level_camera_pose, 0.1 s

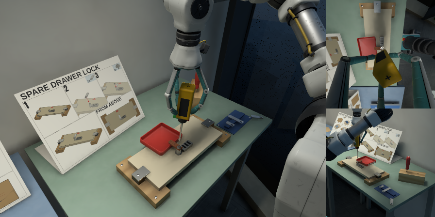R 65 382 533, -1 100 0, 26 0 -97, 42, tips 0 -24 197, 29 18 199, -20 13 199. Base. Camera 625, 2 58 81, 100 -3 0
R516595383499600500526500403042t500500500i500500500m500500500 B500500500

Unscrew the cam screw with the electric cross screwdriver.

R516596383499600500526500403044t500538485i442467468m555473468
